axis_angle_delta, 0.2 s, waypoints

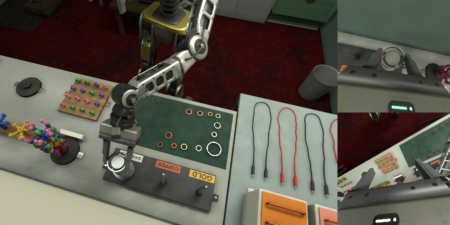R 402 35 401, 0 0 -100, 0 100 0, 110. L 742 271 156, 68 18 -71, 26 -97 0, 61. Base. Camera 799 484 759, -42 -24 -88, -51 86 1

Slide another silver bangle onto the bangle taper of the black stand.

right position: 0.0 0.0 0.0
left position: -0.1 0.1 -1.7; rotation: -0.57 0.82 -0.08 0.1; gripper: 5.1
base: 0.0 0.0 0.0
